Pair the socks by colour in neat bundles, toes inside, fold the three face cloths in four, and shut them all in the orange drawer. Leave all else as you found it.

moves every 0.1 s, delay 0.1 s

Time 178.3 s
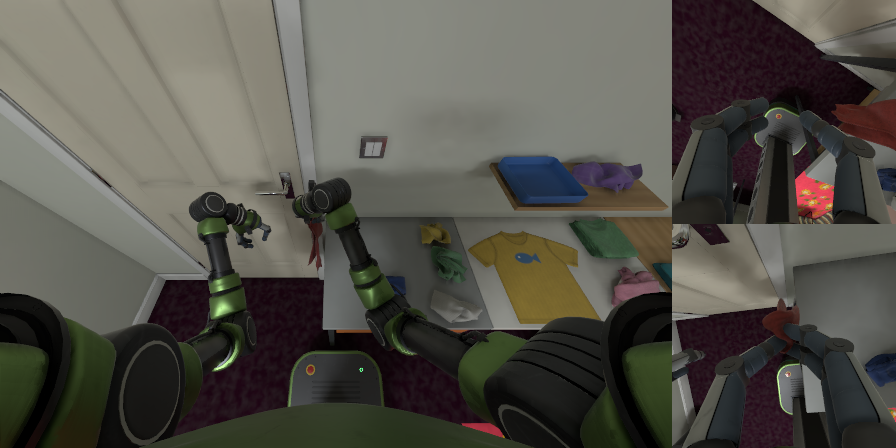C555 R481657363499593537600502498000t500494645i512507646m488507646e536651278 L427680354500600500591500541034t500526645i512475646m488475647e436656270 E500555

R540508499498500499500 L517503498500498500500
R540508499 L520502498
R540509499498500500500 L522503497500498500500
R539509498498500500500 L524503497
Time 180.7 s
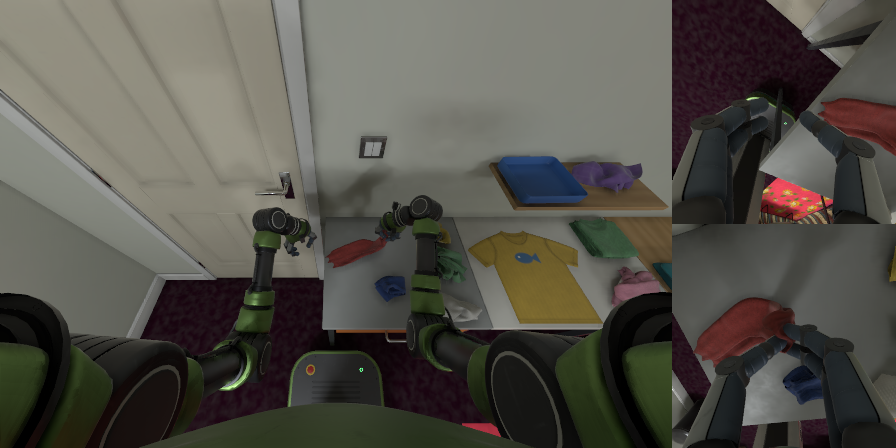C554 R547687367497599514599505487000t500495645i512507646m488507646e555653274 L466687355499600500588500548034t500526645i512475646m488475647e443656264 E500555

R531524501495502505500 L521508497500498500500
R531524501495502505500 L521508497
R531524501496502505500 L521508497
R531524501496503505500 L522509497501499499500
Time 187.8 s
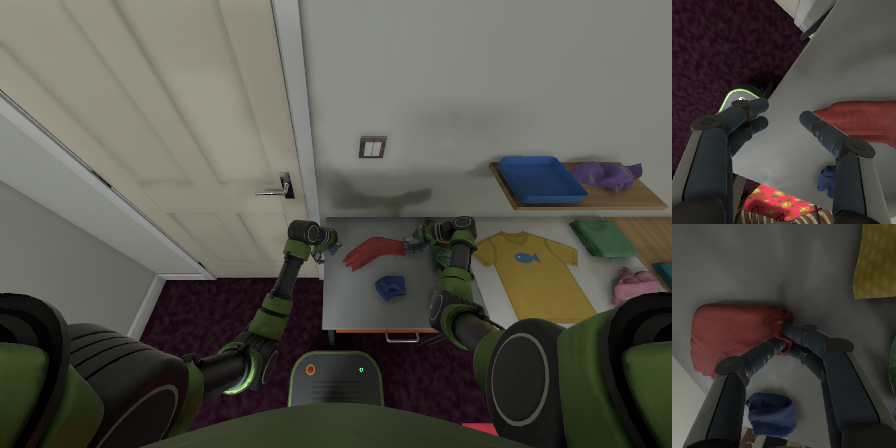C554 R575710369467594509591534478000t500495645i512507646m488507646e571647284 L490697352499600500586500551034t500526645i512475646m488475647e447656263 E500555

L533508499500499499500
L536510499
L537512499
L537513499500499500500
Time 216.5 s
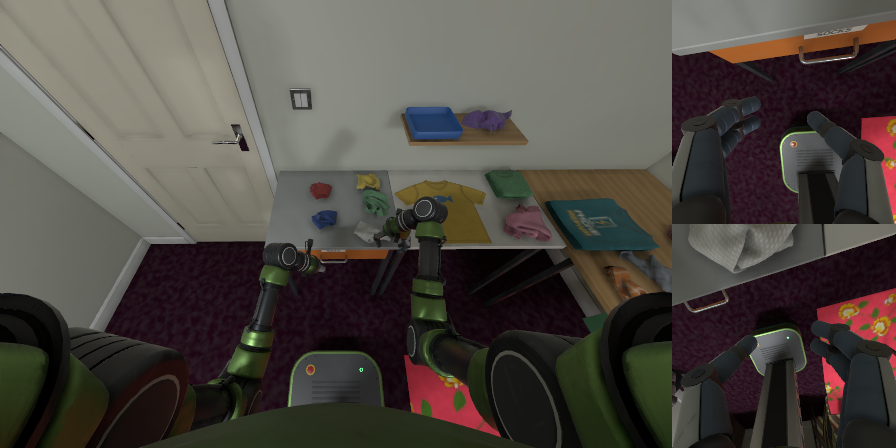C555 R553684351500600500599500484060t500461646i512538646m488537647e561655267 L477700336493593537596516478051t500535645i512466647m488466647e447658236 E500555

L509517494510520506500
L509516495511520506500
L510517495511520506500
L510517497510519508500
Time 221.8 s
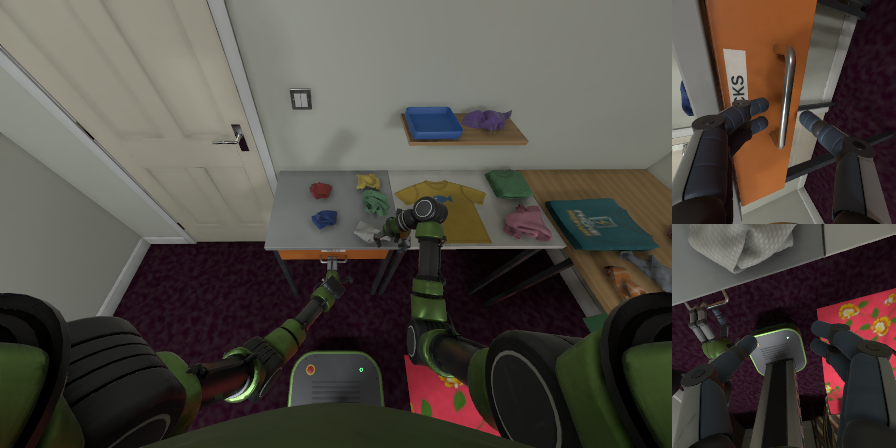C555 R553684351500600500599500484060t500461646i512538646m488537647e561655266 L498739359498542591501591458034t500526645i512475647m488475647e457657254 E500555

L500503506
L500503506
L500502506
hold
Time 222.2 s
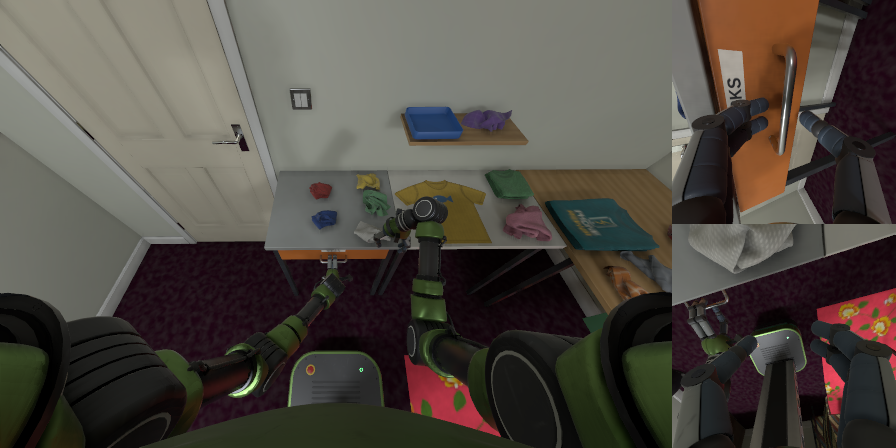C555 R553684351500600500599500484060t500461646i512538646m488537647e561655266 L499740361498542591501591458034t500526645i512475647m488475647e458657256 E500555

L499500502
hold
hold
hold
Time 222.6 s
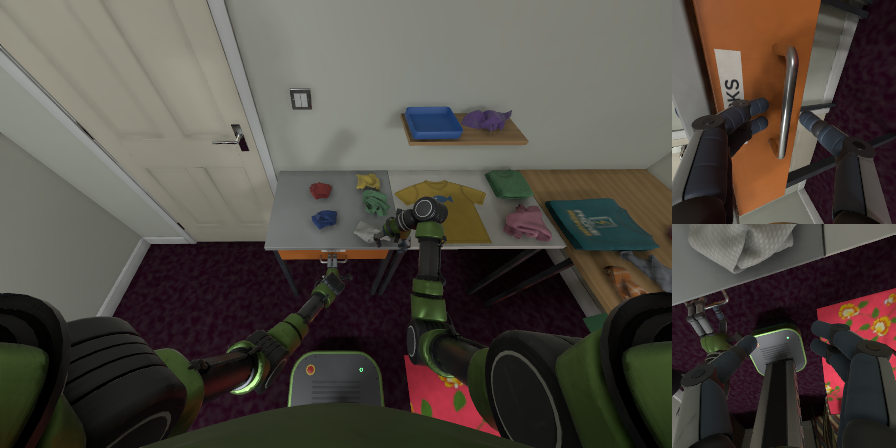C555 R553684351500600500599500484060t500461646i512538646m488537647e561655266 L498741362498542591501591458034t500526645i512475647m488475647e459656257 E500555

L500500499
hold
Lt500495500i500505500m500505500
hold
Lt500495500i500505500m500505500
Lt500495500i500505500m500505500
Lt500495500i500505500m500505500
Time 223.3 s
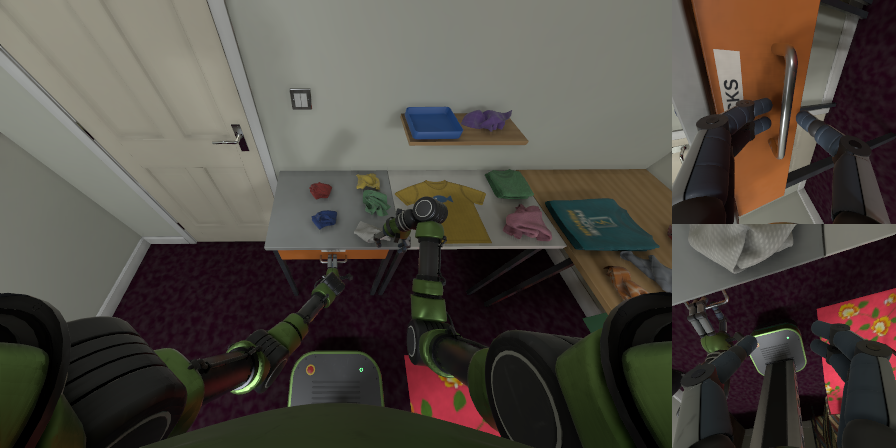C555 R553684351500600500599500484060t500461646i512538646m488537647e561655266 L499741362498542591501591458024t500521645i512480647m488480647e459656258 E500555

Lt500495500i500505500m500505500
Lt500495500i500506500m500505500
Lt500495500i500505500m500505500
Lt500495500i500506500m500505500
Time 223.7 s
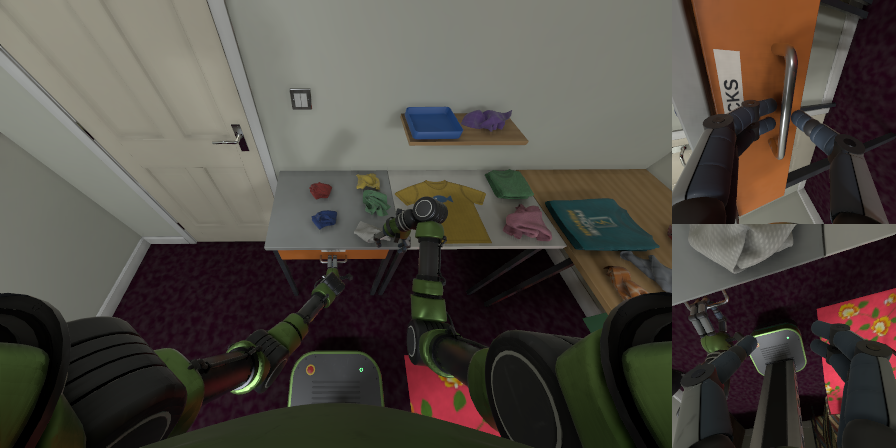C555 R553684351500600500599500484060t500461646i512538646m488537647e561655266 L499741362498542591501591458014t500516645i512485647m488485647e459656258 E500555

Lt500495500i500506500m500505500
Lt500495500i500506500m500505500
Lt500495500i500506500m500505500
Lt500495500m500505500
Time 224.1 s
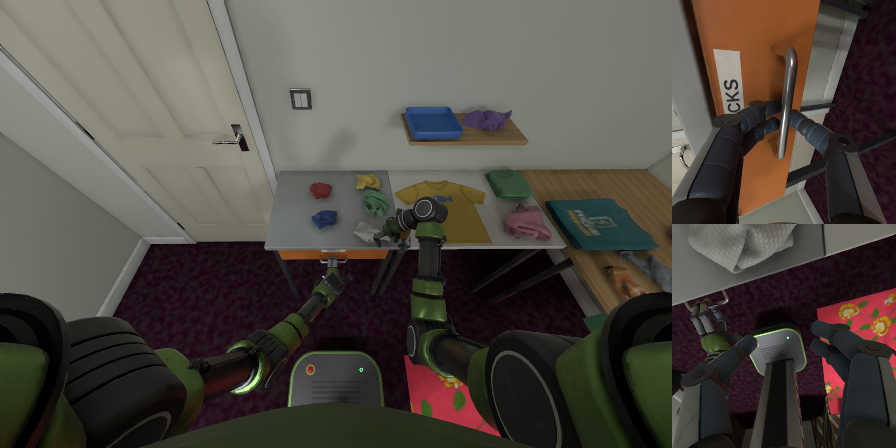C555 R553684351500600500599500484060t500461646i512538646m488537647e561655266 L499741362498542591501591458001t500510645i512492647m488491647e459656258 E500555

Lt500497499i500503499m500502499
Lt500489494i500509495m500508496
Lt500480487i500516491m500515491
L500499499t500473481i500521487m500520488
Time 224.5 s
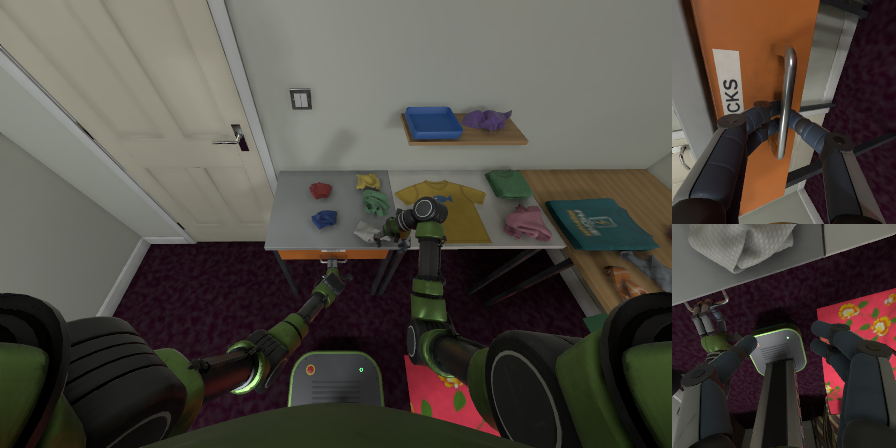C555 R553684351500600500599500484060t500461646i512538646m488537647e561655266 L498741362498542591501591458000t500507645i512496646m488495646e459656258 E500555

L500499498t500475483m500518490
Li500519489
Lt500477486m500517491
hold
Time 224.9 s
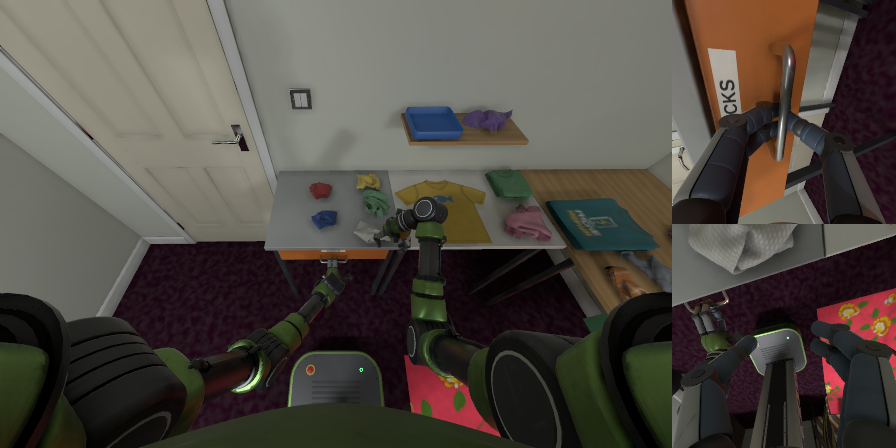C555 R553684350500600500599500484060t500461646i512538646m488537647e561655265 L498742362498542590501591458000t500503642i512499644m488498644e459656257 E500555

L500498496
Lt500477485
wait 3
L501498494
L501498491
L501498486m500517490
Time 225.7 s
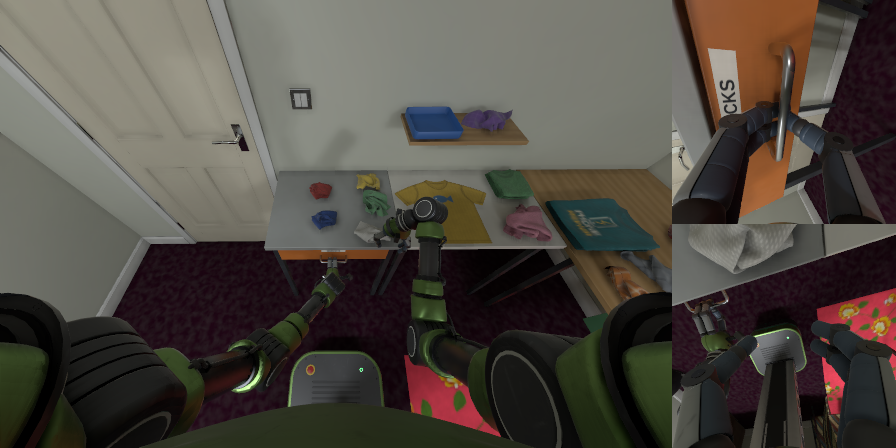C555 R553684351500600500599500484060t500461646i512538646m488537647e561655266 L499742362498542591501591458000t500503643i512498644m488498644e459656258 E500555

L500498481
L500498476
L500498473
L501498472
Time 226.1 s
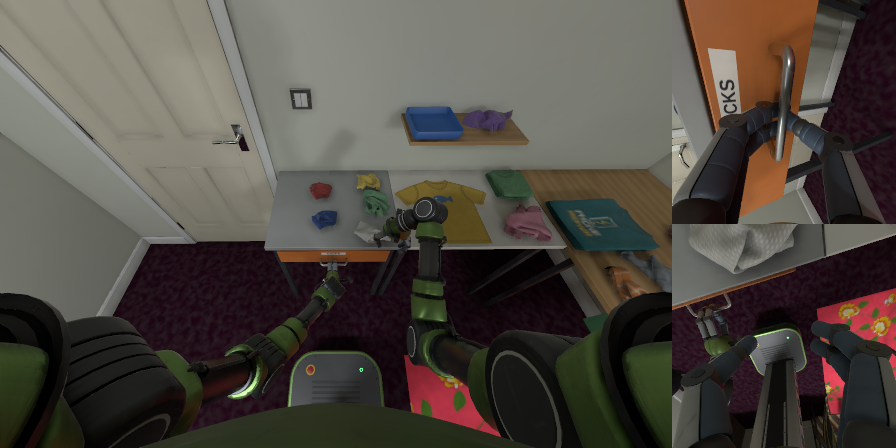C555 R553684350500600500599500484060t500461646i512538646m488537647e561655265 L499742357498542591501591458000t500503643i512498645m488498644e457657253 E500555

L501498471
L501498471
L501498471
L501498471
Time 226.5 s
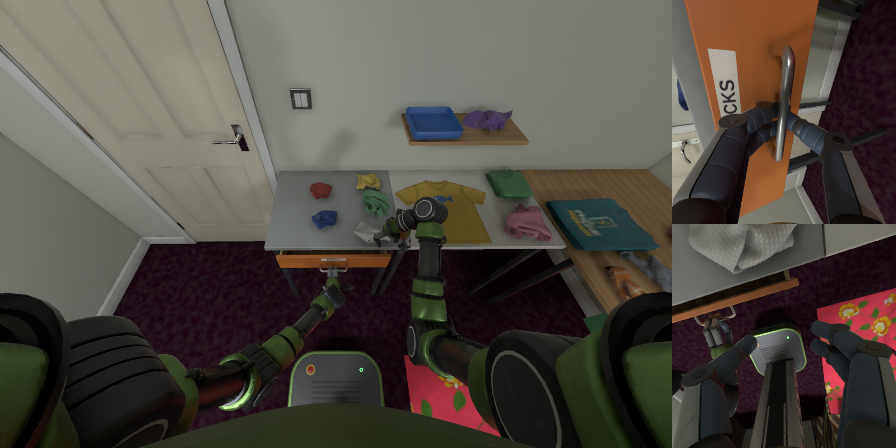C555 R553684350500600500599500484060t500461646i512538646m488537647e561655266 L499742350498542591501591458000t500503643i512498645m488498644e455658249 E500555

L501498471
L501498471
L501498471
L501498471
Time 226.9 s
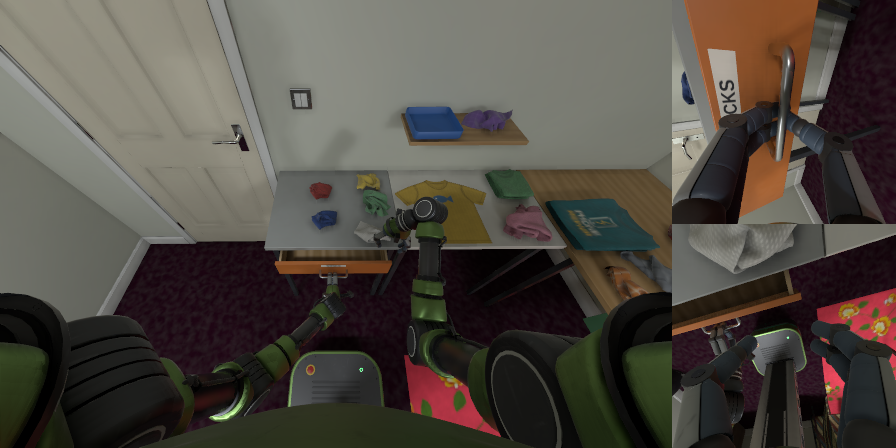C555 R553684351500600500599500484060t500461646i512538646m488537647e561655266 L499742342498542591501591458000t500503643i512498645m488498644e450658243 E500555

L501498471
L501498471
L501498471
L501498471
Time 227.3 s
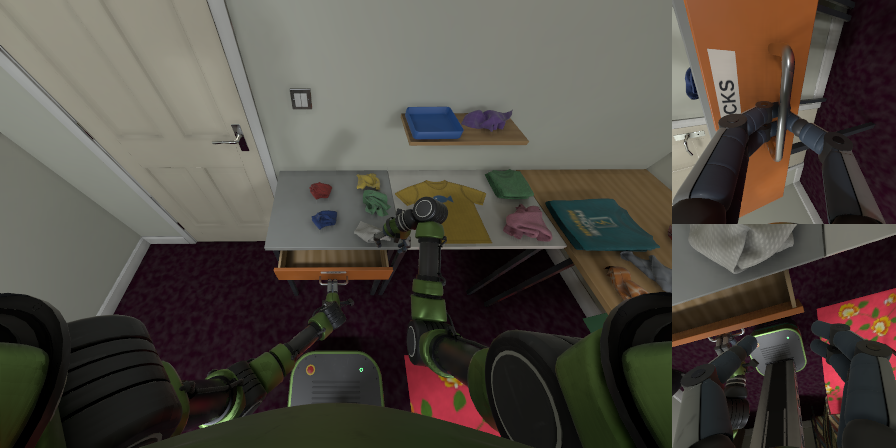C555 R553684351500600500599500484060t500461646i512538646m488537647e561655266 L499742334498542591501591458000t500503643i512498645m488498644e447658239 E500555

L501498471
L501497471
L501497471
L502498471
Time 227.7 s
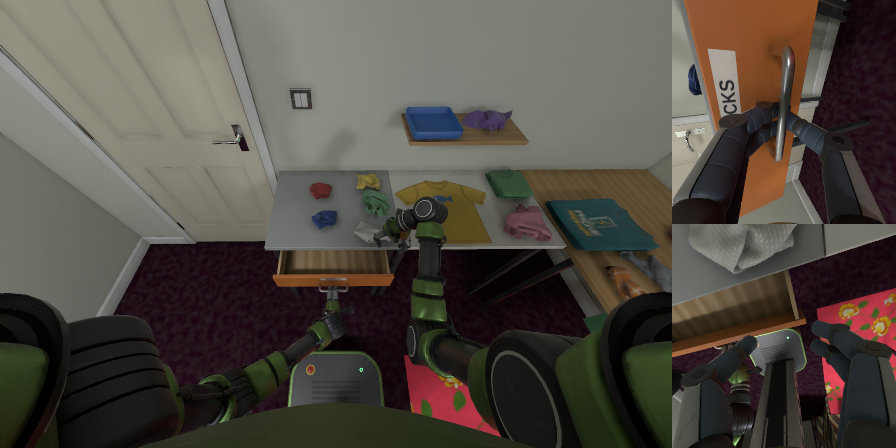C555 R553684351500600500599500484060t500461646i512538646m488537647e562655266 L499742326498542590501591458000t500503643i512498645m488498644e443658236 E500555

L502498471501501500500
L501497472
L501497474
L502497477
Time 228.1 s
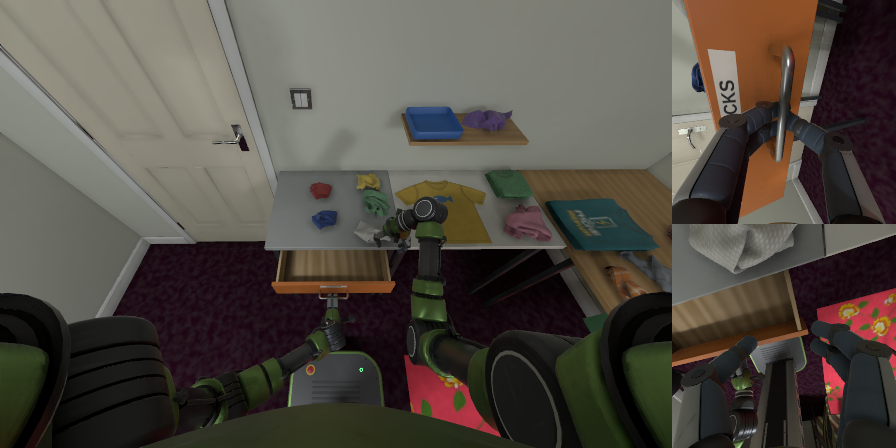C555 R553684351500600500599500484060t500461646i512538646m488537647e562655266 L499742320498542591501591458000t500503643i512498645m488498644e440658235 E500555

L502498480
L502497484
hold
hold
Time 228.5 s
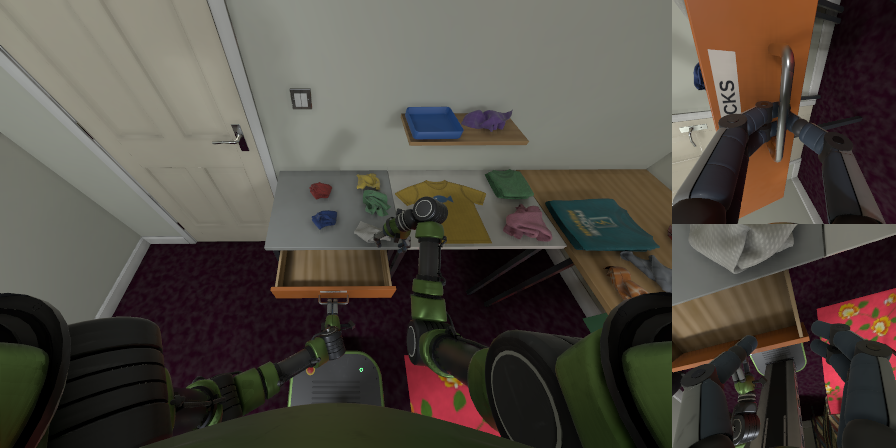C555 R553684351500600500599500484060t500461646i512538646m488537647e562655266 L499742315498542591501591458000t500503643i512498645m488498644e437657234 E500555

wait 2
L501497494
L501497492
L502498489
L502498488
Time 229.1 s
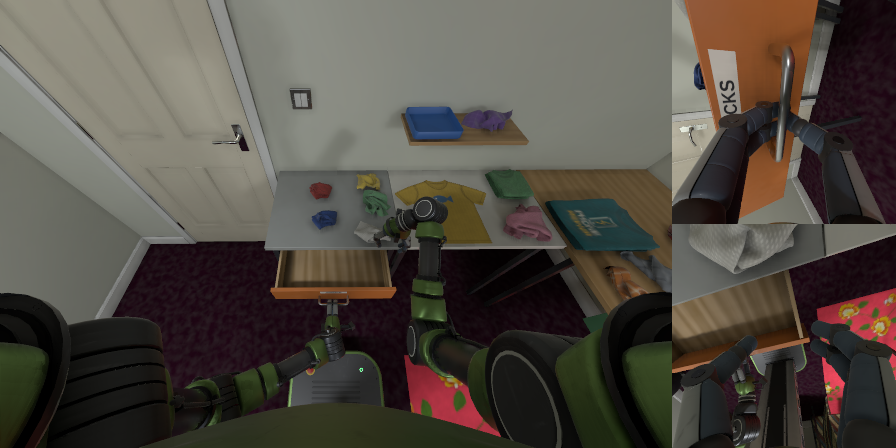C555 R553684351500600500599500484060t500461646i512538646m488537647e562655266 L499742314499542591501591458000t500503643i512498645m488498644e436657234 E500555

L502497487
L502497488
L502497488
L502497488500500500500
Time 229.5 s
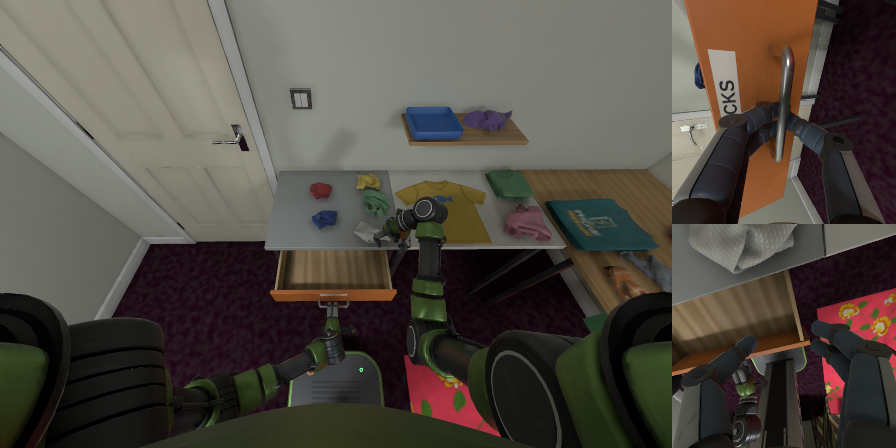C555 R553684351500600500599500484060t500461646i512538646m488537647e562655266 L500742312498542591501591458000t500503642i512498645m488498644e435657234 E500555

L502497488
L502497488
L502497488
L502497488
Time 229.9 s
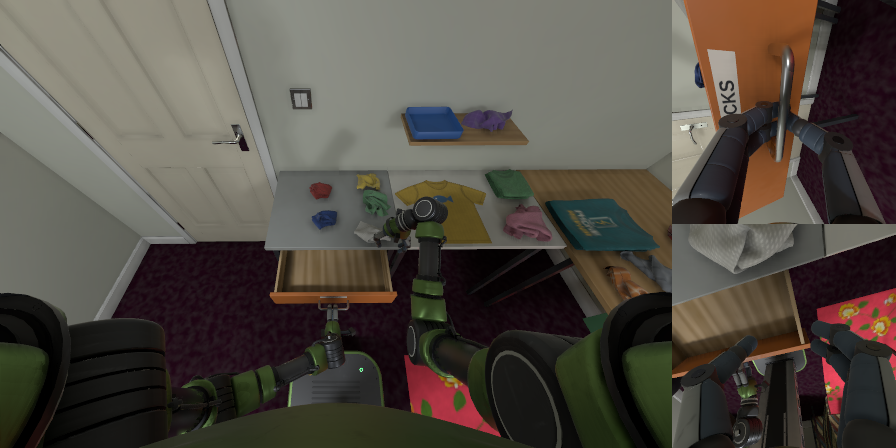C555 R553684351500600500599500484060t500461646i512538646m488537647e562655266 L500742309498542591501591458000t500503642i512498645m488498644e434657234 E500555

L502497488
L502497488
L502497488
L502497488
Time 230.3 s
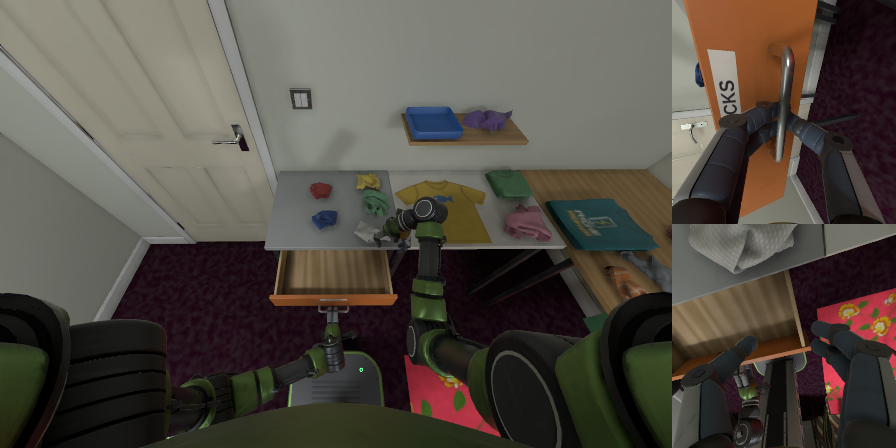C555 R553684351500600500599500484060t500461646i512538646m488537647e562655266 L500742307498542591501591458000t500503642i512498645m488498644e433657235 E500555

L502497488
L502497488
L502497488
L502497488
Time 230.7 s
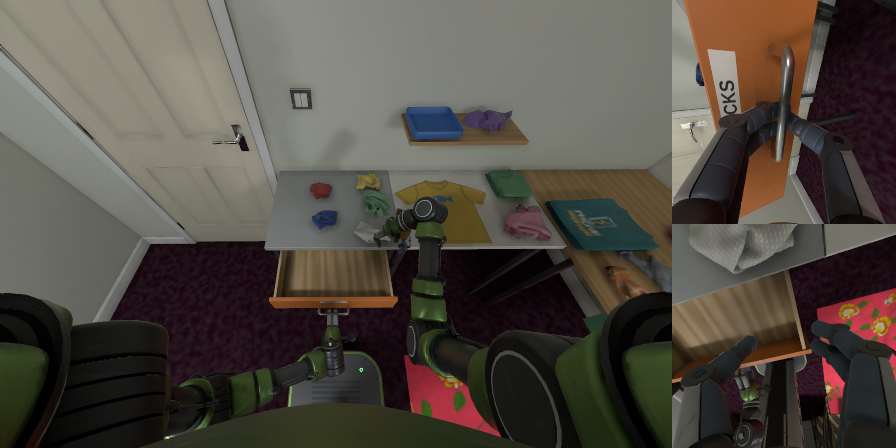C555 R553684351500600500599500484060t500461646i512538646m488537647e562655266 L500742304498542591501591458000t500503642i512498645m488498644e432657235 E500555

L502497487
L502497488
L502497488
L502497488
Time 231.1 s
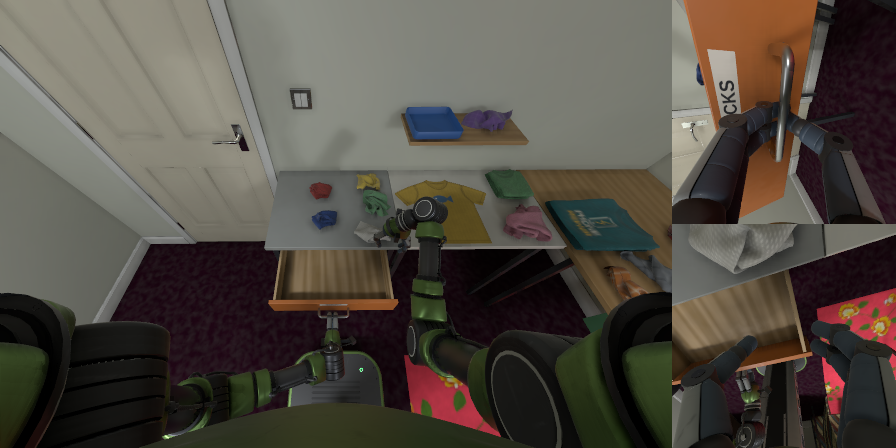C555 R553684351500600500599500484060t500461646i512538646m488537647e562655266 L500742302498542591500591458000t500503642i512498645m488498644e431657235 E500555

L502497488
L502497488
L502497488
L502497488
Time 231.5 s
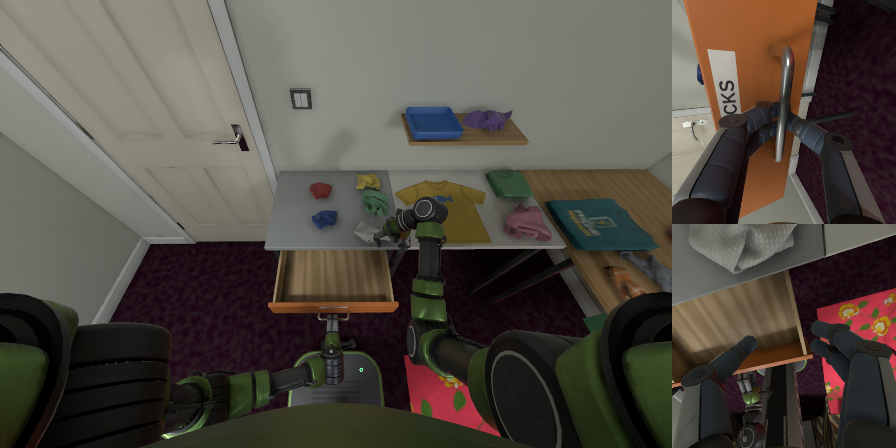C555 R553684351500600500599500484060t500461646i512538646m488537647e562655266 L500742299498542591501591458000t500503642i512498645m488498644e430656236 E500555

L502497488
L502497488
L502497488
L502497487
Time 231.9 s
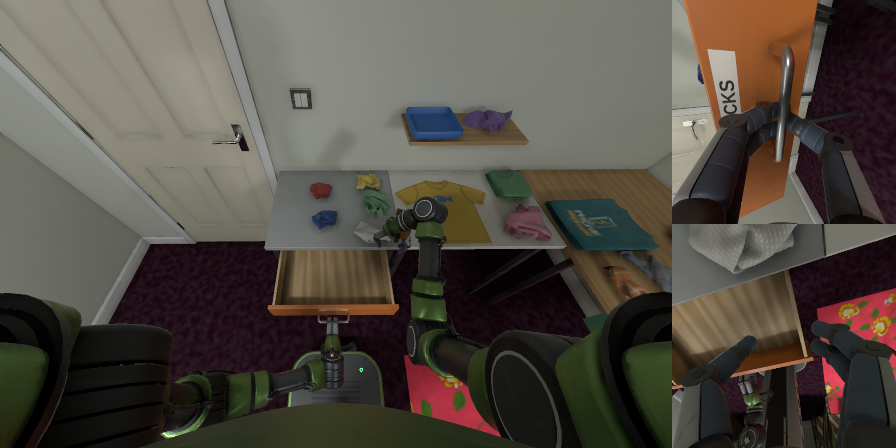C555 R553684351500600500599500484060t500461646i512538646m488537647e562655266 L500742297498542591501591458000t500503642i512498645m488498644e430656237 E500555

L502497487
L502497488
L502497488
hold
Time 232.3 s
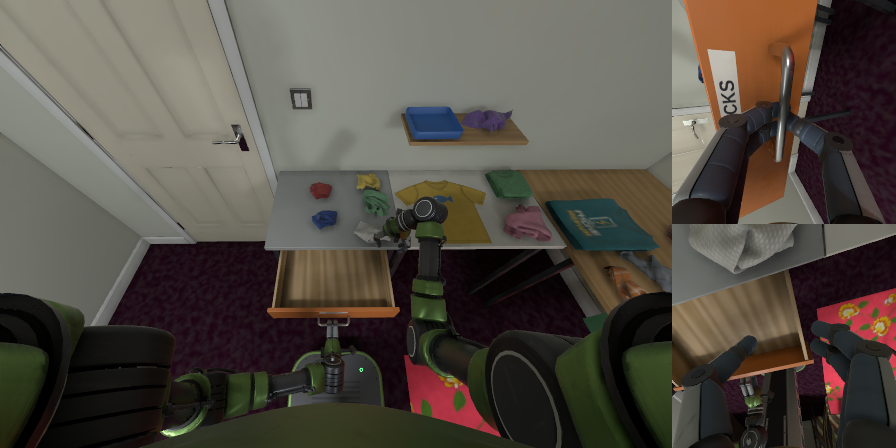C555 R553684351500600500599500484060t500461646i512538646m488537647e562655266 L500742294498542591500591458000t500503642i512498645m488498644e429656237 E500555

hold
hold
hold
L500499499
hold
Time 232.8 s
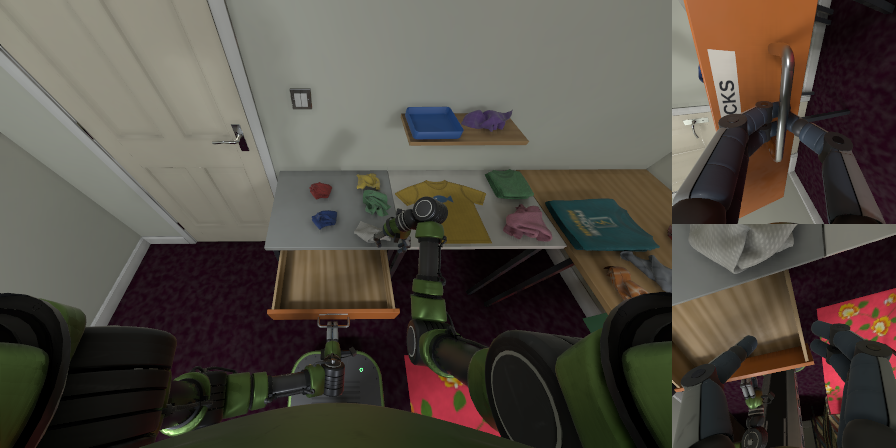C555 R553684351500600500599500484060t500461646i512538646m488537647e562655266 L500742293498542591501591458000t500503642i512498645m488498644e429656238 E500555

hold
hold
L500500499
hold
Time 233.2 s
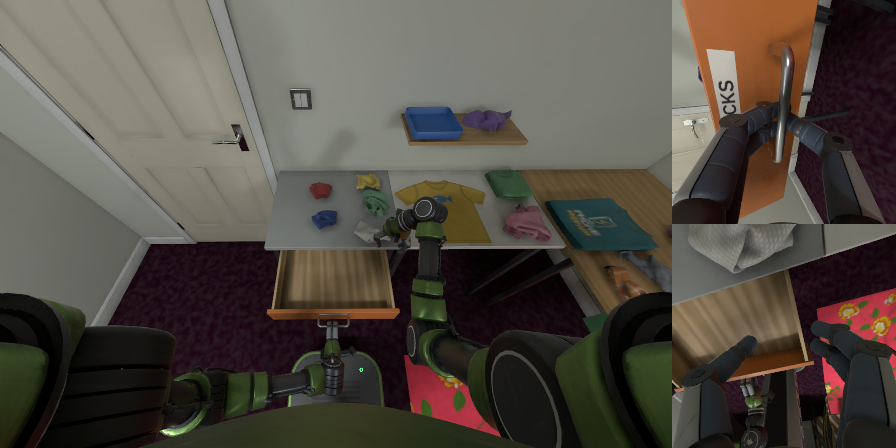C555 R553684351500600500599500484060t500461646i512538646m488537647e561655267 L499742294498542591501591458000t500502642i512499644m488498644e429656238 E500555

L500499499
Lm500516491
L500500499t500480486i500517490
Lm500515491
hold
Lt500481486i500516490
Lt500482486m500514491
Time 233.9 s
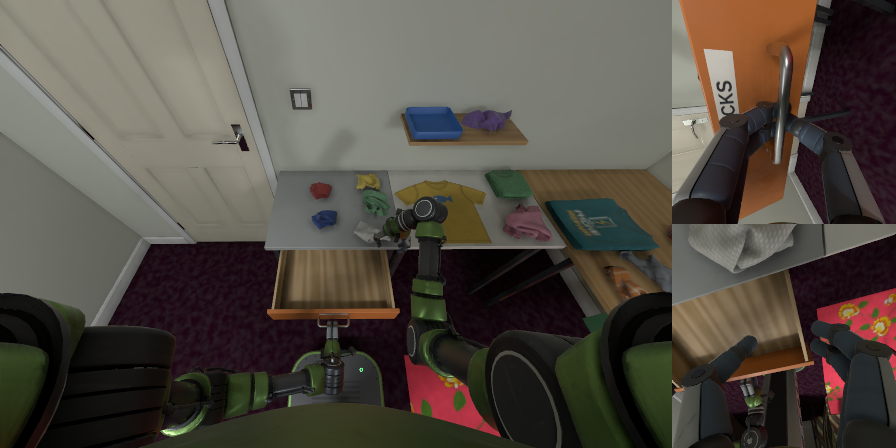C555 R553684351500600500599500484060t500461646i512538646m488537647e561655267 L500742294498542591501591458000t500501641i512499644m488499643e429656238 E500555

Lt500494495i500504497m500504498
Lt500508503i500493503m500493503
Lt500517504i500483504m500484504
Lt500525503i500477503m500476503
Lt500522502i500478502m500479502
Lt500513501i500486500
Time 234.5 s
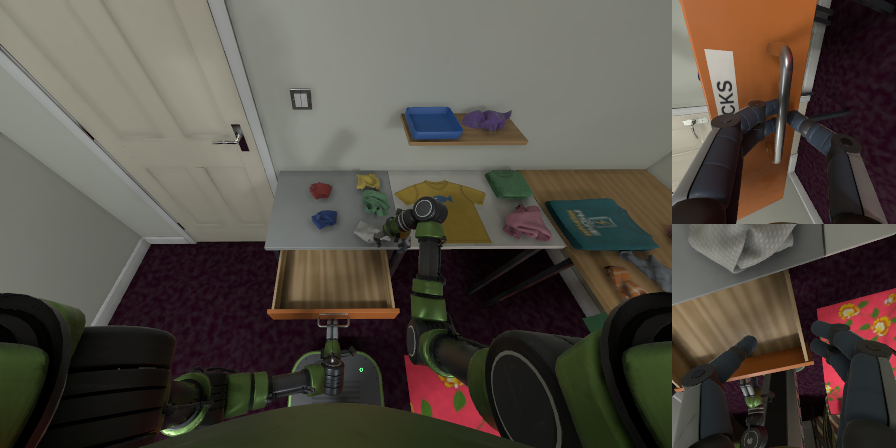C555 R553684351500600500599500484060t500461646i512538646m488537647e561655267 L500742294498542591501591458012t500515644i512487647m488486647e429656238 E500555

Li500494500
Lt500501501m500499500
Lt500499500
Lt500499500
Li500501500
hold
Lt500499500i500501499m500501499
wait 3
R499499497t500493500i500507500m500508500 L500492490499500500500
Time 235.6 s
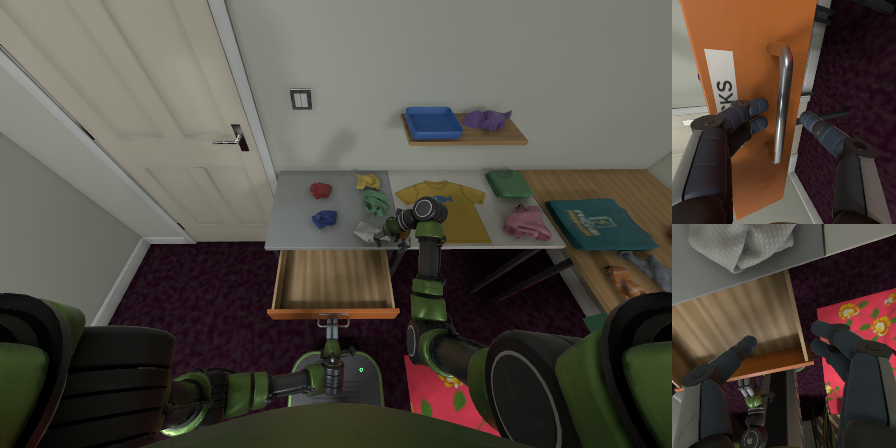C555 R553684351500600500599500484060t500461646i512538646m488537647e561655267 L500742294498542591501591458035t500527645i512475646m488475646e429656238 E500555

R497499495t500484500i500516500m500516500 L501485480498500500500
R495499493500499500500t500477500i500523500m500524500 L500479474497499499500
R493499492t500474500i500522501m500527500 L497475475495498498500
R492499491500498500500i500518500m500519499 L495472481493495494500
